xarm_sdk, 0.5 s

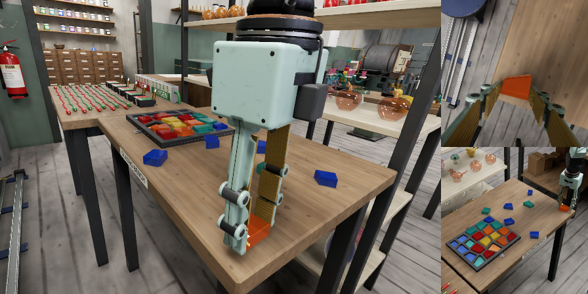R 597 -454 842, 0 0 -100, 98 20 0, 64. Camera 384 -637 1073, 58 72 -38, 80 -60 6
arm.set_servo_cartesian([597.4, -454.5, 842.2, -180.0, 0.2, 101.4])
arm.set_gripper_position(309)

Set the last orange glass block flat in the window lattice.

arm.set_servo_cartesian([603.0, -410.7, 885.6, -180.0, 0.2, 101.4])
arm.set_gripper_position(262)
